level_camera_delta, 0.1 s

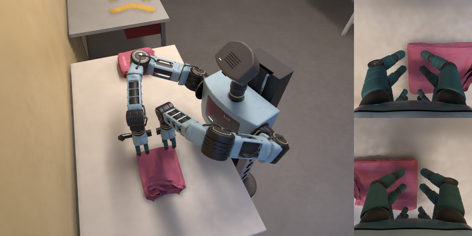R -167 1004 609, 2 100 -6, -25 7 97, 29, tips 19 -23 131, 19 23 131, -19 22 131, -19 -22 131. L -45 1004 640, 3 100 -7, 25 -7 -97, 29, tips 19 23 131, 19 -23 131, -19 -22 131, -19 22 131. Base. Camera 1057, 0 78 62, 100 0 0

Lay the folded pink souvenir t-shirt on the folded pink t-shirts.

R500503499500500500499t500500500i500500500m500500500r500500500 L500504499500500500501t500500500i500501500m500500500r500500500 B500500500
